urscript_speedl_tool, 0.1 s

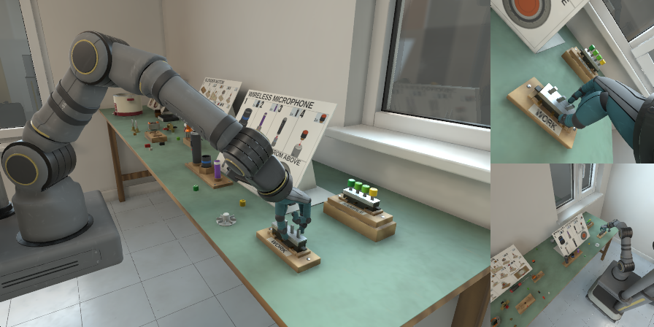R 94 332 539, 3 100 -1, 86 -2 51, 17, tips 13 19 105, 13 59 106, 6 37 58. Base. Camera 379, 0 33 94, 100 1 0

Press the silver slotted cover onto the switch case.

speedl(in_tool([0.021, 0.001, -0.032, 0.00, 0.00, 0.00]), a=5)
rq_move(206)
set_thumb([0.000, 0.000, 0.000])
set_index([0.000, 0.000, 0.000])
set_middle([0.000, 0.000, 0.000])
set_base([0.000, 0.000, 0.00])
